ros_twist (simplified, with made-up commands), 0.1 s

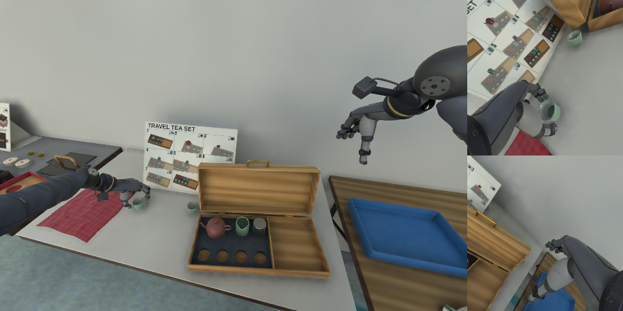R 541 -284 388, 0 0 -100, 100 0 0, 96, tips 15 -12 123, 21 106 124, 4 106 125, -13 107 122, -28 104 102. L 612 442 34, 1 0 -100, -71 71 0, 56, tips 15 -11 124, 24 -83 126, 6 -82 125, -10 -40 66, -22 -39 60. Base. Camera 138 5 637, 81 4 -59, 5 -100 0

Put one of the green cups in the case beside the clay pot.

right_twist: {linear: {x: 0.000, y: 0.000, z: 0.000}, angular: {x: 0.00, y: 0.00, z: 0.00}}
right_gripper: {position: 0.096}
right_thumb: {thumb_x: 0.000, thumb_y: 0.000, thumb_z: 0.000}
right_index: {index_x: 0.000, index_y: 0.000, index_z: 0.000}
right_middle: {middle_x: 0.000, middle_y: 0.000, middle_z: 0.000}
right_ring: {ring_x: 0.000, ring_y: 0.000, ring_z: 0.000}
right_little: {little_x: 0.000, little_y: 0.000, little_z: 0.000}
left_twist: {linear: {x: 0.000, y: 0.000, z: 0.000}, angular: {x: 0.00, y: 0.00, z: 0.00}}
left_gripper: {position: 0.055}
left_thumb: {thumb_x: -0.001, thumb_y: -0.028, thumb_z: -0.001}
left_index: {index_x: 0.000, index_y: 0.015, index_z: 0.000}
left_middle: {middle_x: 0.000, middle_y: 0.015, middle_z: 0.000}
left_ring: {ring_x: 0.000, ring_y: 0.000, ring_z: 0.000}
left_little: {little_x: 0.000, little_y: 0.000, little_z: 0.000}
cmd_vel: {linear: {x: 0.000, y: 0.000}, angular: {z: 0.00}}
